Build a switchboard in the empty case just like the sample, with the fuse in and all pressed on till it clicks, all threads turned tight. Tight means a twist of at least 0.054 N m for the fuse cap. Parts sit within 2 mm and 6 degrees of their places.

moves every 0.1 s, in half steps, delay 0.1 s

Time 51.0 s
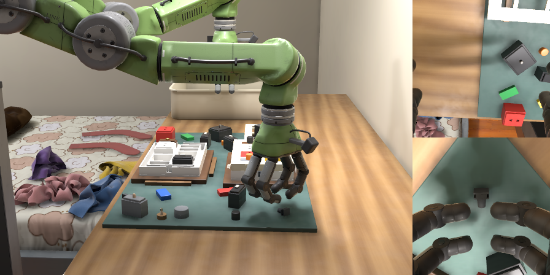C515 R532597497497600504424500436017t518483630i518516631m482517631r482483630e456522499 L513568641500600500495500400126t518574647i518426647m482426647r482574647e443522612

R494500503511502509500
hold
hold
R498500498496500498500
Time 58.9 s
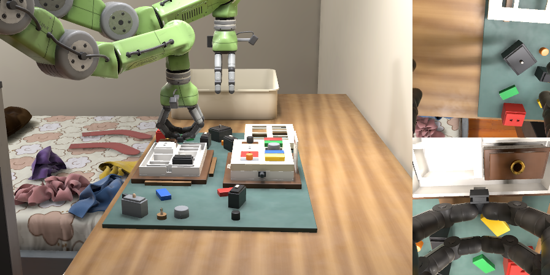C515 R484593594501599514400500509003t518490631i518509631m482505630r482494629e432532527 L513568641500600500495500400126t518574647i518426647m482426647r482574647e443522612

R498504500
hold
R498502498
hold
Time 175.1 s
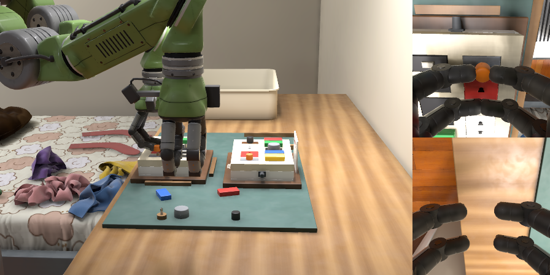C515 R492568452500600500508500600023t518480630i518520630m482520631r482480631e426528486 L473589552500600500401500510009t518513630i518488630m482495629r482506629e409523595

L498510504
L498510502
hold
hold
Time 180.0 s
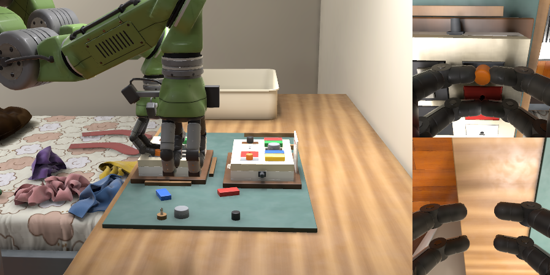C515 R492568452500600500508500600023t518480630i518520630m482520631r482480631e427528486 L474592552501600499401501511008t518513629i518488629m482495629r482506628e409524595

hold
hold
hold
Lt500489494i500517490m500515490r500485490
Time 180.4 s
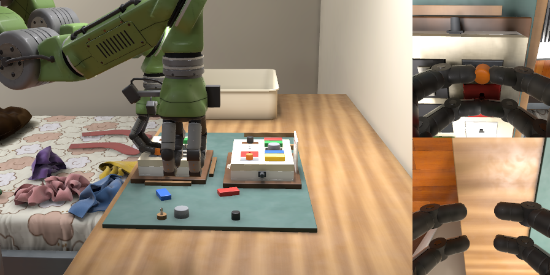C515 R492568452500600500508500600023t518480630i518520630m482520631r482480631e427528486 L473591552500600499401500511008t518512629i518488630m482495629r482505629e409524595

L498500502t500496498i500507497m500506497r500494497
Lt500501500i500501500m500500501r500500501
Li500499500m500499500r500501500
Lt500502499i500499499m500499499r500502499
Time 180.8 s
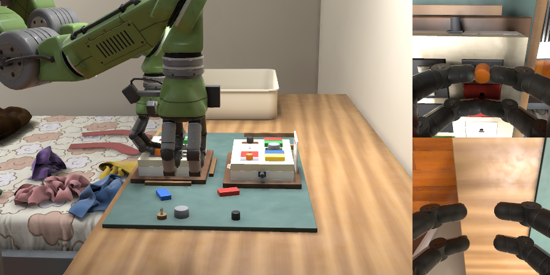C515 R492568452500600500508500600023t518480630i518520630m482520631r482480631e427528486 L473591552500600499401500511010t518514630i518487630m482494630r482506630e409524595

Lt500502499i500498499m500498499r500502499
Lt500505500i500495500m500493500r500507500
L498500500t500505501i500494501m500490501r500509501
Lt500502501i500497501m500491501r500508501
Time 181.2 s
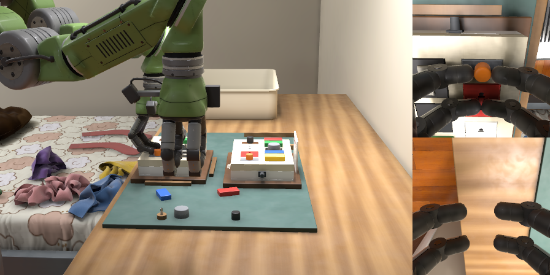C515 R492568452500600500508500600023t518480630i518520630m482520631r482480631e426528486 L473591552500600499401500511016t518517629i518485630m482491630r482509629e409524595

Lt500499501r500505501
hold
hold
hold
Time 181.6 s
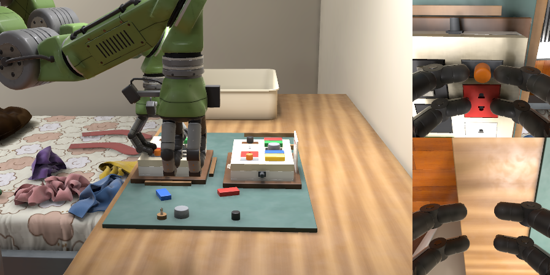C515 R492568452500600500508500600023t518480630i518520630m482520631r482480631e426528486 L473591552500600499401500511021t518518631i518482631m482482631r482517630e409524595

L498498502r500501500
L498496502
hold
hold
L498498502
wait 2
L498498500
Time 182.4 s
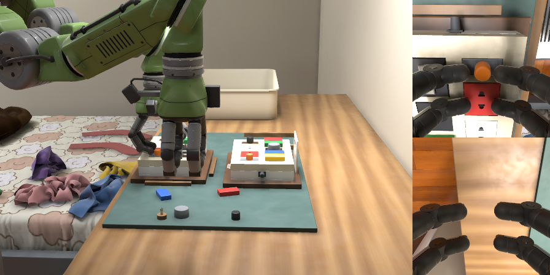C515 R492568452500600500508500600023t518480630i518520630m482520631r482480631e426528486 L473591552500600499401500511021t518518631i518482631m482482631r482518630e409524595

hold
L498498500
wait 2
Lt500495500i500505500m500505500r500495500
hold
Li500505500m500505500
Lt500497500i500505500m500505500r500495500
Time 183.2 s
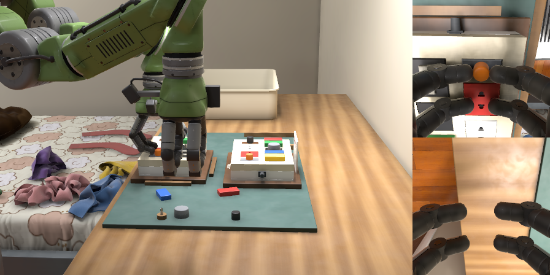C515 R492568452500600500508500600023t518480630i518520630m482520631r482480631e427528486 L473591552500600499401500511013t518514631i518485631m482486631r482514630e409524595

Lt500502500i500500499m500505500r500495500
Li500500499m500505500r500495500
Lm500505500r500495500
Lm500505500r500495500
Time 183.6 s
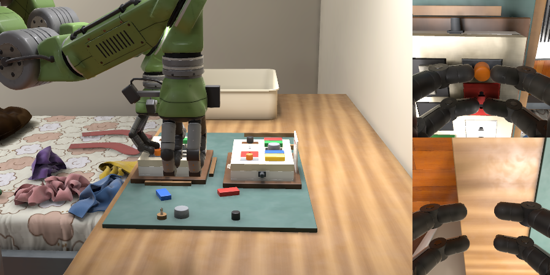C515 R492568452500600500508500600023t518480630i518520630m482520631r482480631e426528486 L473591552500600499401500511014t518515631i518486630m482492631r482509630e409524595

Lt500498500i500501500m500501500r500499500
Lt500495498i500506498m500505497r500495497
Lt500491496i500511495m500510493r500491494
Lt500491495i500513493m500512492r500488492
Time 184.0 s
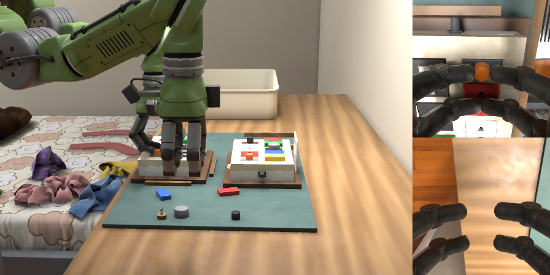C515 R492568452500600500508500600023t518480630i518520630m482520631r482480631e426528486 L473591552500600499401500511011t518514630i518487630m482494630r482507630e409524595

hold
Lt500492496i500513493m500512493
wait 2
L498504502t500488493i500519489m500517488r500483489
L498512502t500486491i500522486m500520485r500480486
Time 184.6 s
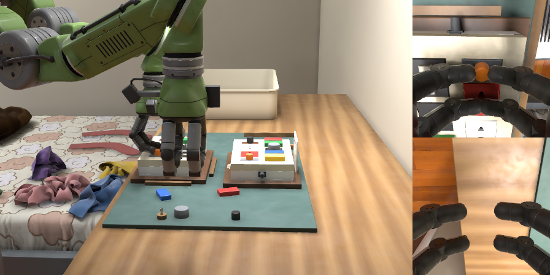C515 R492568452500600500508500600023t518480630i518520630m482520631r482480631e426528486 L473591552500600499401500511009t518513630i518487630m482495630r482506630e409524595

L496516502t500485491i500523485m500520485r500480486
L496520502
L496522502
hold
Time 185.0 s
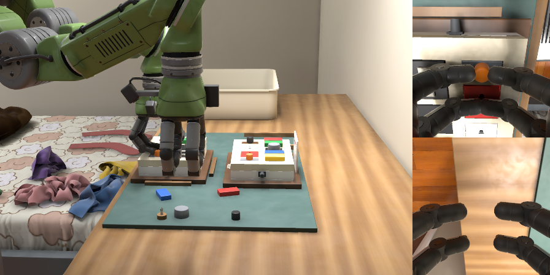C515 R492568452500600500508500600023t518480630i518520630m482520631r482480631e427528486 L473592552501600498401501511009t518513630i518487630m482495630r482505629e409524595

L496510502
L496502504
L496496504
L496492502
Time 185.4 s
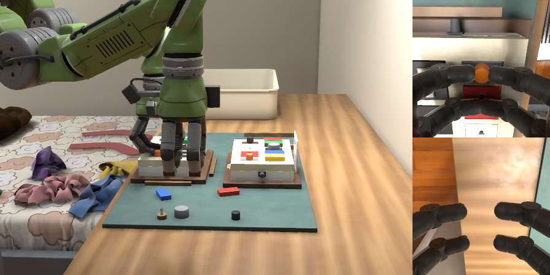C515 R492568452500600500508500600023t518480630i518520630m482520631r482480631e427528486 L473592552500600498401501511009t518512630i518487630m482495630r482505629e409524595

L496492502
hold
hold
hold
Lt500492495i500513492m500511493r500489493
